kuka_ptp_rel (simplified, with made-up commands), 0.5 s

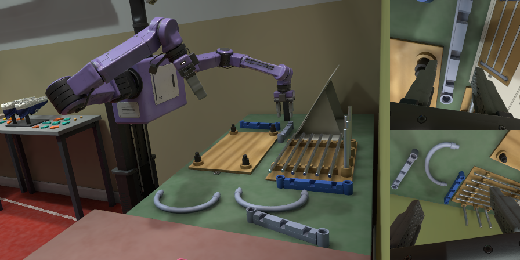R joints 107 82 104 125 -39 -110 48, 426 -278 369, 32 22 -92, -56 83 1, 94. L joints 101 70 62 84 -59 -86 -54, 514 466 96, 0 -1 -100, 100 -2 0, 50. Torso joints 829. Base. Camera 909 -1212 543, -46 84 -27, 89 45 -12

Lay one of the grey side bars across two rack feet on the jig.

R: PTP_REL {A1 -0.02, A2 -0.13, A3 -0.03, A4 -0.09, A5 -0.05, A6 0.00, A7 0.02}
L: PTP_REL {A1 -3.82, A2 -2.08, A3 -1.67, A4 -1.93, A5 -2.61, A6 6.40, A7 -1.78}
L: GRIP(41.1)
